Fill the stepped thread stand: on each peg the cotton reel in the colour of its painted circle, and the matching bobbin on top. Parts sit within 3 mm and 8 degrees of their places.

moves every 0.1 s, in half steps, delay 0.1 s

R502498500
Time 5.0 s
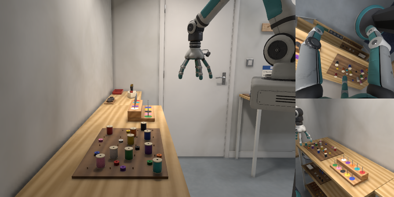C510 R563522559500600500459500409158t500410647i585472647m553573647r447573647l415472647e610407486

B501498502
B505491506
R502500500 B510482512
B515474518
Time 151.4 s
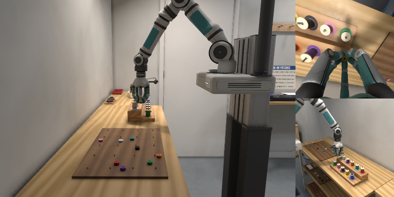C510 R490563604500600500440500420015t500485646i515495647m509513647r490513646l485495647e548421575

R524474595
R524474595
R524474595
R522478595
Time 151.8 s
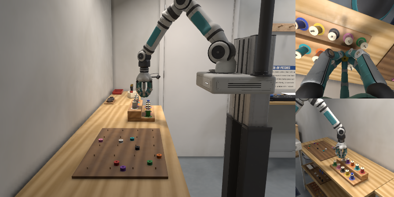C510 R495557626500600500440500420015t500485646i515495647m509513647r490513646l485495647e552422583

R522484595
R524502595
R524522589
R518544564
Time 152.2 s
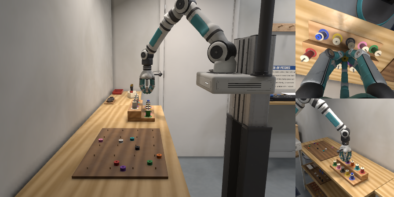C510 R500558647500600500440500420015t500485646i515495647m509513647r490513646l485495647e553427594

R511556538r507494496l511502495
R504550516
R502534502
R502516498
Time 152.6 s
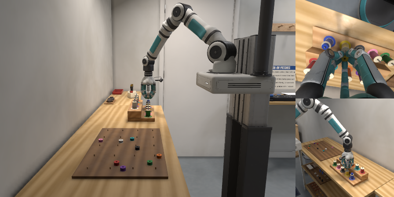C510 R501569652500600500440500420015t500485646i515495647m509513647r491513646l485495647e550434600

hold
hold
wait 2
R502498496
R502498494
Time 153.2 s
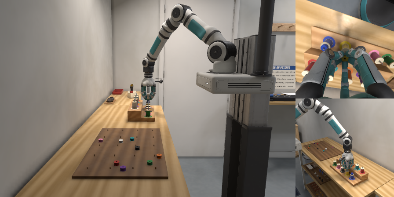C510 R501569652500600500440500420015t500485646i515495647m510513647r491513646l485495647e550434600

Rr506493495
hold
hold
R504500498
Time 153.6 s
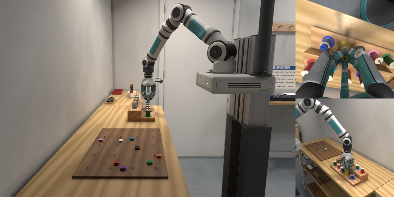C510 R501569652500600500440500420015t500485646i515495647m510513647r491513646l485495647e550434600

R504504498
R502508500
R502508500
R502508498
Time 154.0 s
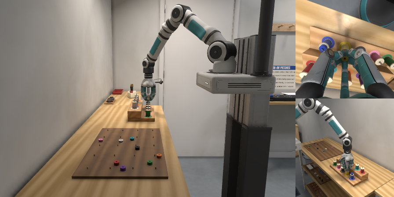C510 R501571652500600500440500420015t500485646i515495647m510513647r491513646l485495647e549435600

R502508498
R502508498
R502510500
R502510500
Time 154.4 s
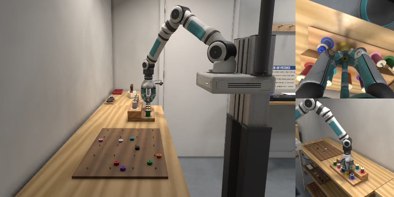C510 R501574652500600500440500420015t500485646i515495647m510513647r491513646l485495647e548437601

R502506498
R502504498
hold
hold
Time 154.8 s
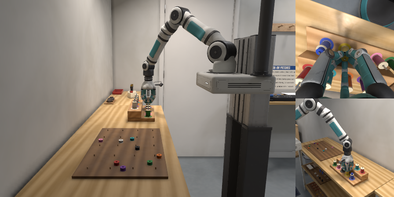C510 R501575652500600500440500420015t500485646i515495647m510513647r491513646l485495647e548438602

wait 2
Rt500503498i495501498m497496498r503496498l506501497
Rt500499500i499500500m500499500r500499500l501500500
Ri501500500m500501500r500501500l499500500
Rm500501500r500501500
Rt500500499i501500499m500501499r500501499l499500499
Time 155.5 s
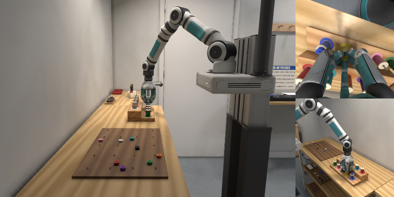C510 R501575652500600500440500420018t500483647i517494647m510514647r490514647l484495648e548438602

Rt500499499m501501499r499501499
Rt500495500i505498500m503504500r497504500l495498500
Rt500492500i506498500m505506500r496506500l493497500
Rm503505500
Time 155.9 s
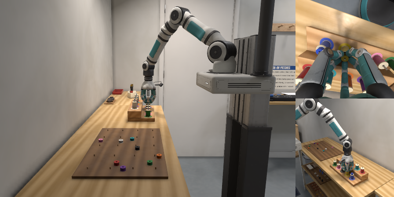C510 R501575652500600500440500420024t500481646i519494647m512516647r488516646l481494647e548438602

Rr498503500
Rl499500500
hold
R502488498
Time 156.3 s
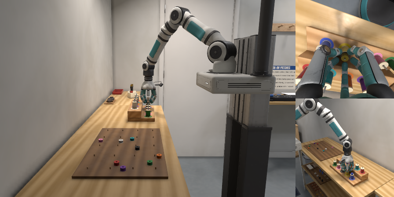C510 R501575652500600500440500420033t500475646i523493647m514520647r486520646l477492647e548438602

R502470498
R502452484
R501442460
R496452432
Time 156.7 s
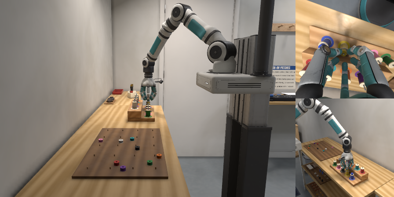C510 R501566648500600500440500420033t500475646i523493647m514520647r486520646l477492647e551431597

R494478406
R493498394
R493506390
R493508390
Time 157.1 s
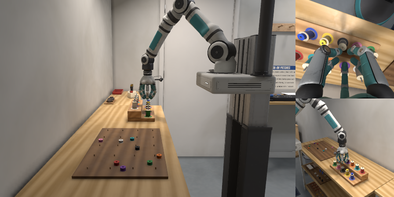C510 R499564626500600501440501420033t500475646i523493647m514520647r486520646l477493647e551424585

R495510392
R493510392
R493510392
R495508392
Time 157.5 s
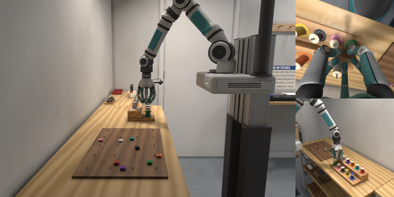C510 R497567602500600501440501420033t500475646i523493647m514520647r486520646l477493647e548420575

R495508392
R493508394
R493510394
R493510394
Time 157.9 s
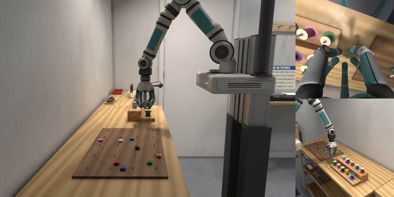C510 R496569577500600501440501420033t500475646i523493647m514520647r486520646l477493647e546419563

R493510392
R493510392
R493510394
R493510394
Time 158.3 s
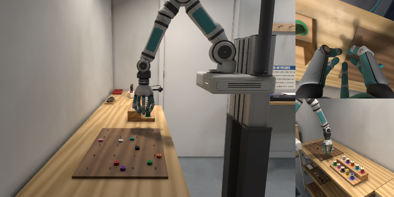C510 R494572553500600501440501420033t500475646i523493647m514520647r486520646l477493647e543420551

R493510394
R493510394
R493510394
R491508394
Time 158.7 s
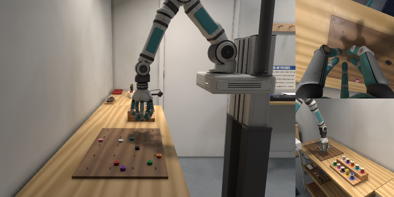C510 R493575529500600501440501420033t500475646i523493647m514520647r486520646l477493647e541423538

R493508396
R493510396
R493510394
R493508394
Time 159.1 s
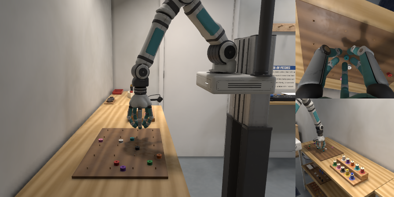C510 R491577505500600501440501420033t500475646i523493647m514520647r486520646l477493647e539427525

R493508396
R494514404
R494520418
R497524442
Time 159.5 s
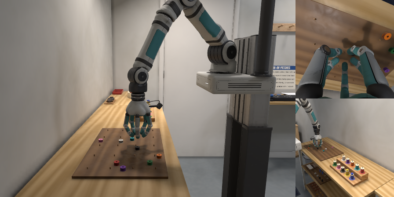C510 R490581483500600501440501420033t500475646i523493647m514520647r486520646l477493647e539434514

R499528472
R502522492
R502508500
hold
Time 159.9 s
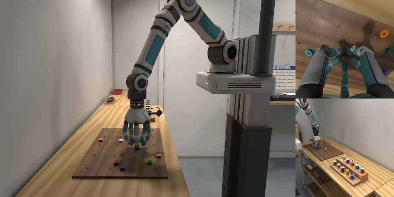C510 R489585478500600500440500420033t500475646i523493647m514520647r486520646l477493647e537438510

R502498502
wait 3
R502498506
hold
hold
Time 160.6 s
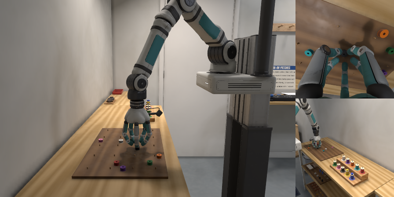C510 R490585479500600500440500420033t500475646i523492647m514520647r486520646l477493647e537438510

hold
R502510504t500502501i496501500m498497500r502498500l504501500
R502522504t500504501i495502500m497496500r502496500l505502500
R502524502t500504500i495502500m497496500r502496500l505502500
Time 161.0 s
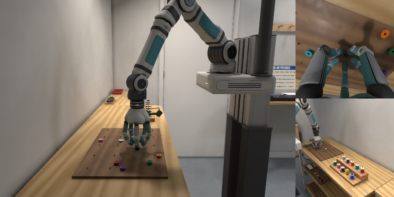C510 R490587479500600500440500420031t500476647i522493647m514519647r486519646l478493647e536440510

R502516502t500506500i495502500m497496500r503496500l506502500
R502506502t500505500i495502500m497496500r503496500l506502500
R502500502t500505500i494502500m497495500r503496500l506502500
Rt500505500i494502500m497495500r503496500l506502500
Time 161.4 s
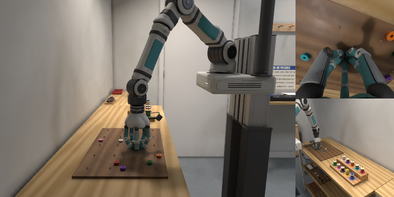C510 R490590479500600500440500420020t500482647i516495647m510515647r489515647l484495647e535441509

Rt500502500i498500499m499498499r501499500l503501499
Rt500504498i493502496m496494496r504495497l507502496
R502500502t500507496i489504493m493490493r506491494l512504493
R502482502
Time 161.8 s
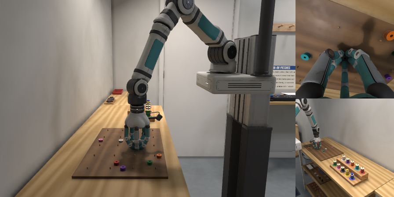C510 R489590479500600500440500420017t500484647i515495648m510514647r490514647l485495648e535441509

R504464508t500506496m494491494r505492495l511503494
R507456536
R508456564m494492495
R508468586
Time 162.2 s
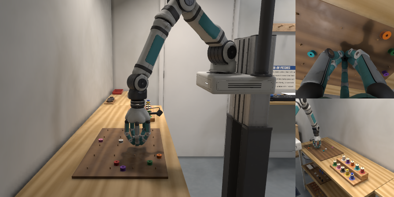C510 R490583484500600500440500420016t500484646i515495647m509513647r490513647l486495647e538434515

R508480600
R511486604
R511486604
R511486604
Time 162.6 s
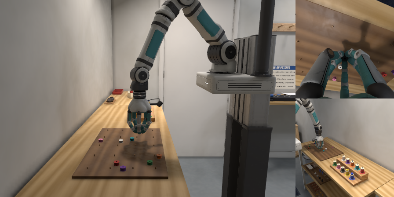C510 R492579506500600500440500420016t500484646i515495647m509513647r490513647l486495647e539427528

R511486604
R511486604
R511486604
R511486604
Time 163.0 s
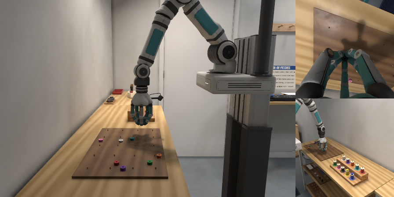C510 R493576529500600500440500420016t500484646i515495647m509513647r490513647l486495647e540423540

R511486604m495492495l511505493
R511486604
R511486604
R511488604
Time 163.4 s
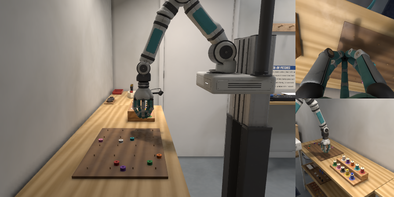C510 R495573552500600500440500420016t500484646i515495647m509513647r490513647l486496647e543420553

R511486604
R509486604
R509486604
R511486604
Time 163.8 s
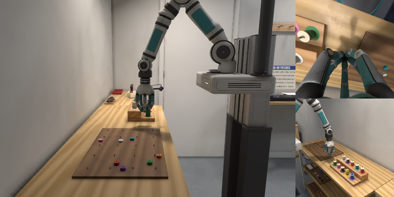C510 R497571575500600499440500420016t500484646i515495647m509513647r490513647l486496647e546419565

R511486604m495491495l511503494
R511488602
R511488602
R511486602
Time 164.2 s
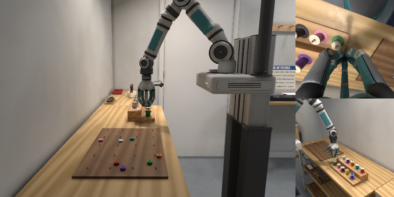C510 R498568598500600499440500420016t500484646i515495647m510513647r490513647l486496647e549420575

R511486602
R511486602
R510488600
R508496588
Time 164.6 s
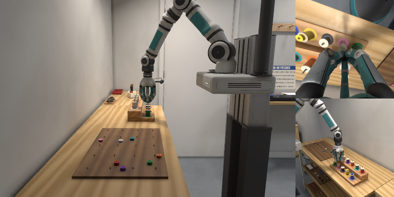C510 R500565621500600500440500420016t500484646i515495647m510513647r490513647l486496647e551423585

R508508572
R505518544
R502522520
R502514506
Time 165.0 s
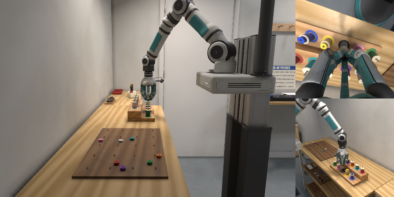C510 R501568635500600500440500420016t500484646i515495647m510513647r490513647l486496647e550428592

R502504500
hold
hold
hold
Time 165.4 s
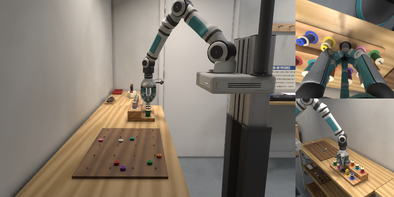C510 R501569636500600500440500420016t500484646i515495647m510513647r490513647l486496647e549428592

hold
R502498496
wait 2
R504498498
hold
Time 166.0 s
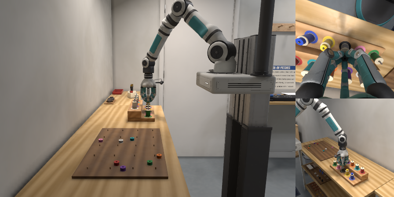C510 R501569635500600500440500420016t500484646i515495647m510513647r490513647l486496647e549428592

hold
R500500498t500505498i490505494r506492495
R500504498
R500508498
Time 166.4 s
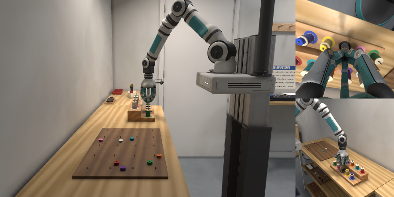C510 R501570635500600500440500420016t500484647i515495647m510513647r490513647l486495647e549429592

R502510498
R502510500
R502508500
R502508500
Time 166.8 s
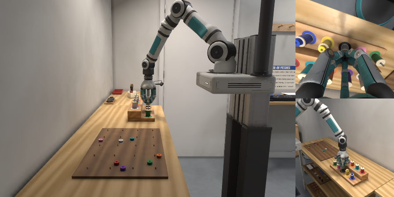C510 R501573635500600500440500420016t500484647i515495647m510513647r490513647l486495647e548430593

R502510498
R502510498
R502508498
R504504500
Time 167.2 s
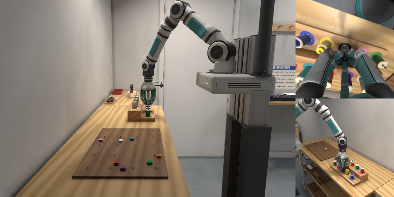C510 R501575635500600500440500420016t500484647i515495647m510513647r490513647l486495647e547431594

R504502500
R502500498
hold
hold
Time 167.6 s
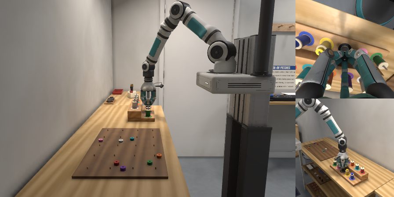C510 R501575635500600500440500420016t500484647i515495647m510513647r490513647l486495647e547432594

Rt500504498i492504495m495493496r504493496l508503496
Rt500502499i497501498m498497498r502497498l503501498
Rt500499500i501500500m501500500r500501500l499500500
Rm501501500r500501500
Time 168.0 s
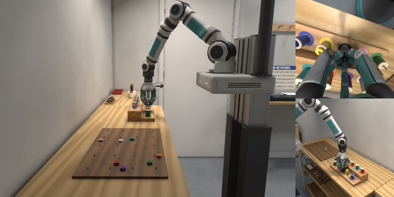C510 R501575635500600500440500420018t500483647i516495647m510514647r490514647l485495647e547432594

Rt500499500r500501500
Rt500499500i501500500m500501500r499501500l499500500
Rt500497500i502499500m501502500r498502500l497499500
Rt500494500i507498500m503505500r496505500l492497500
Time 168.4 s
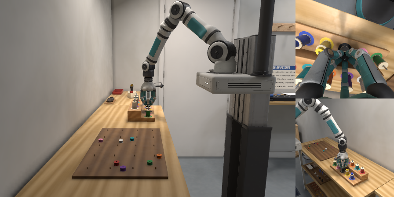C510 R501575635500600500440500420021t500482647i517495647m511515647r489515647l484495647e547432594

Rt500494499i507498499m504505499l490497499
Rt500496500l493498500
Ri502499500l498499500
hold
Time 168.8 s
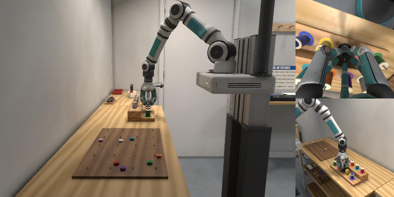C510 R501576635500600500440500420033t500476647i523493647m514520646r486520647l476492647e547432594

R502496500
R502480500
R502460498
R498438486
R489424470
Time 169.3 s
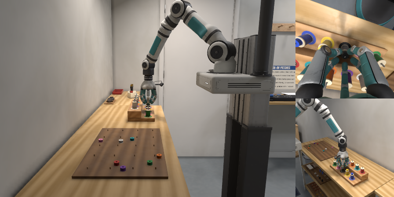C510 R501570634500600500440500420033t500476647i523492647m515520646r486520647l477492647e550427590

R479432445
R468454419
R460478405
R459498399
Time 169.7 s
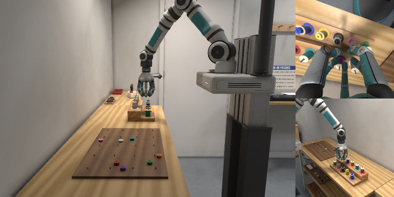C510 R495557620500600501440501420033t500476647i523492647m515520646r486520647l477492647e552420579

R459512399
R460516401
R460518401
R462518401
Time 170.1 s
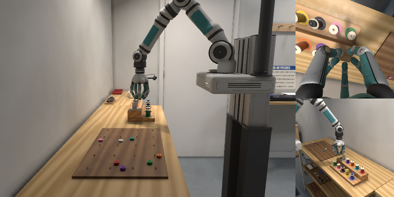C510 R485560598500600501440501420033t500476647i523492647m515520646r486520647l477492647e546421570

R462520401
R460518403
R460518403
R462518401
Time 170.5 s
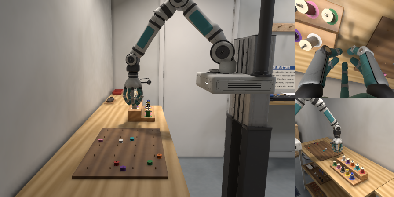C510 R476565575500600501440501420033t500476647i523492647m515520646r486520647l477492647e539424560

R462518401
R460518403
R460518403
R460518403
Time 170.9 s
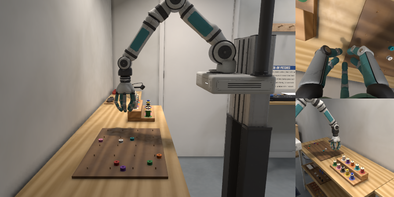C510 R467569553500600501440501420033t500476647i523492647m515520646r486520647l477492647e532429550

R460518403
R460518403
R462518403
R462518403
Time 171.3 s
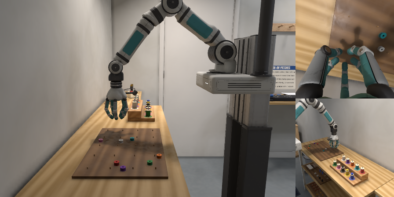C510 R458574530500600501440501420033t500476647i523492647m515520646r486520647l477492647e526437539

R460518403
R460518405
R466524417
R474528435
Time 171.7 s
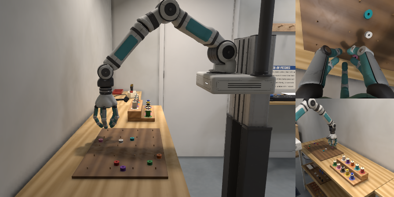C510 R449578508500600501440501420033t500476647i523492647m515520646r486520647l477492647e521449528

R485530460
R494528482
R498518496
R500504502
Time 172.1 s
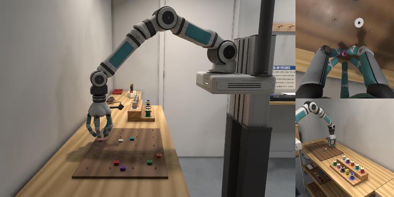C510 R446585500500600501440501420033t500476647i523492647m515520646r486520647l477492647e519456524

hold
hold
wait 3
R502498504
hold
